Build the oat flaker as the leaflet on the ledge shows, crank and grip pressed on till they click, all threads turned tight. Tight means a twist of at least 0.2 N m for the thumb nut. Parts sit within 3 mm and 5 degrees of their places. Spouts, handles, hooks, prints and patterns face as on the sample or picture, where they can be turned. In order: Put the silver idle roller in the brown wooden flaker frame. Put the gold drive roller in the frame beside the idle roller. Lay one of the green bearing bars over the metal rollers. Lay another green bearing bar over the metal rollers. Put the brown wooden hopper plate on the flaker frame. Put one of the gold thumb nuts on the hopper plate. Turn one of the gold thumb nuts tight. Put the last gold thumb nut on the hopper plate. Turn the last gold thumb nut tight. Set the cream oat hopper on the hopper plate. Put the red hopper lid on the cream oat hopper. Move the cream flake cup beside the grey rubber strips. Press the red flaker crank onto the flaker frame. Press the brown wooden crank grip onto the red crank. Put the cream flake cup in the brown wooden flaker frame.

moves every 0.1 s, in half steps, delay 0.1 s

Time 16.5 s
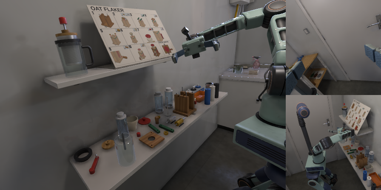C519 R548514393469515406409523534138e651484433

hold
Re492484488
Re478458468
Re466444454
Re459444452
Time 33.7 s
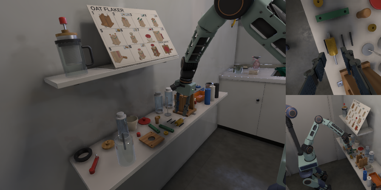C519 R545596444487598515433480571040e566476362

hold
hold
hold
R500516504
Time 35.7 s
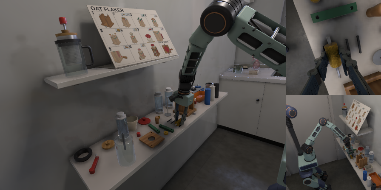C519 R544611445488598514433481572029e559486369

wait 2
R500482500
R501462498
R506440496504500501500
R511424494507500505500
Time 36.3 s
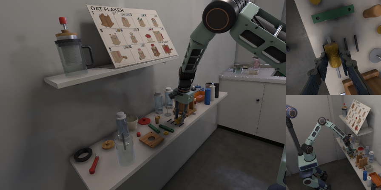C519 R544606445488598514433481572029e560484367

R522412498513500511500
R535408505519500518500
R543408517520500521500
R548410530519500518500
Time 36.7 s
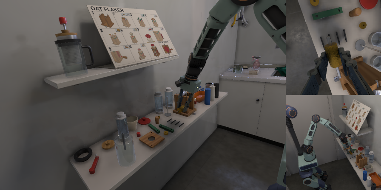C519 R550587445477594526436466569029e573470359

R548418542519500516500
R543424554521500517500
R540434567522500520500
R533444580524500520500e541492522
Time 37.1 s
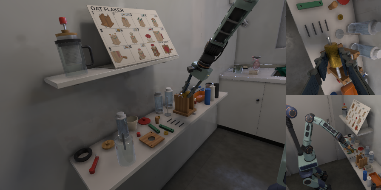C519 R560569455465585540442447562029e594459357

R523464589524500520500e511506539
R513482591522500520500
R508506589515500512500
R502524576508500507500
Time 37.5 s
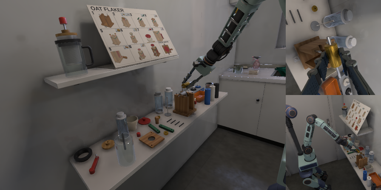C519 R565563474454572552451430552029e598460365

R503542542506500507500
R510552506506500507500
R512546485504500506500
R509536482503500503500
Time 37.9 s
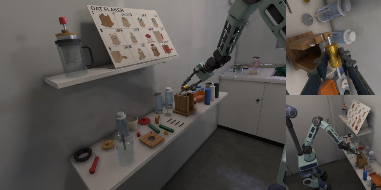C519 R567572482450567555454426549029e592467378

R505520487
hold
hold
hold
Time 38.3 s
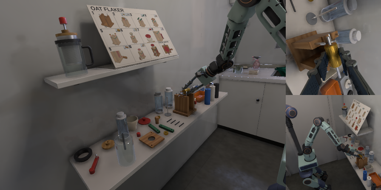C519 R568576480450566556455425548029e591468380

hold
hold
R498504499500498500500
R498508499
R501510498
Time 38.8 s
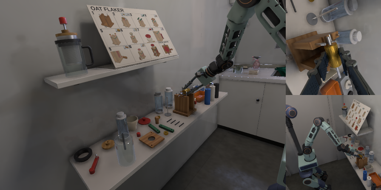C519 R568577480449566555454425548029e591468380

R501508498499500502500
R500506500
R502508501
R503508499
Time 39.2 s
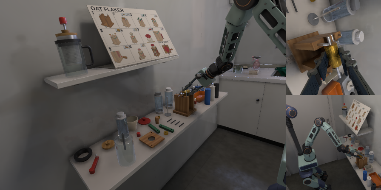C519 R568579480449566555455425548029e590470382

R500498500
hold
hold
hold
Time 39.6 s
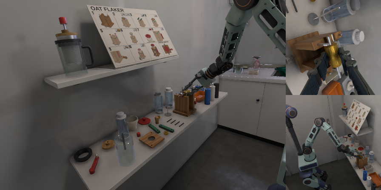C519 R568579480449566555455425548029e590470382

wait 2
R501500498
R500504500
R498508499
R500500500500500500500
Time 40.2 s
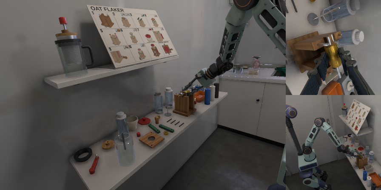C519 R568579480448566555455425548029e590470382

R498498499
R498498499501500498500
hold
hold
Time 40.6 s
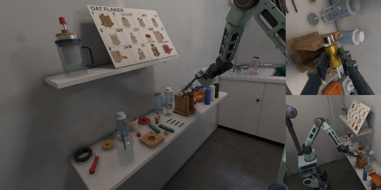C519 R567579480449566555455425548029e590470382

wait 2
R498502499
R498508499
R498512499
R498500499
R498498499
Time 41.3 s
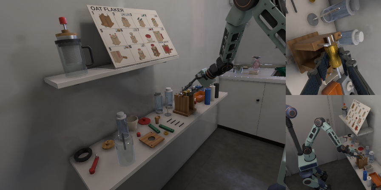C519 R567579480448565555456424548029e590470382

hold
hold
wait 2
R498500499
R498504499
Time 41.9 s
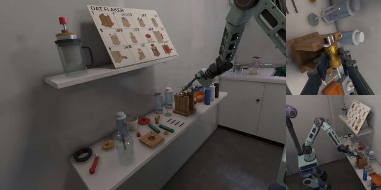C519 R567579479449566555455425548029e590470382

R498510499
R496514499
R498500499
R498498499
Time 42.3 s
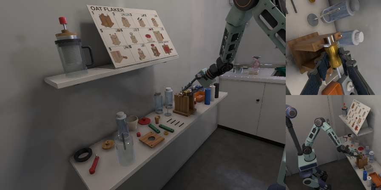C519 R567579479448565555456424548029e590470382

hold
hold
hold
hold
R498492499
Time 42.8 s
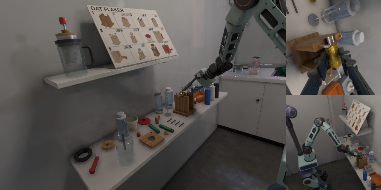C519 R567579479449566555455425548029e590470381

R496486499
R499488497
hold
hold
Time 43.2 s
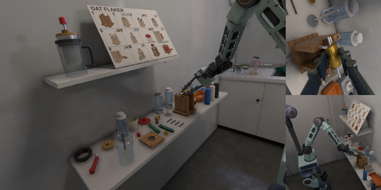C519 R567577479449566555455425548029e591469380

hold
R504498501
R507500503503502499500
R509502504
R506504502501502498500
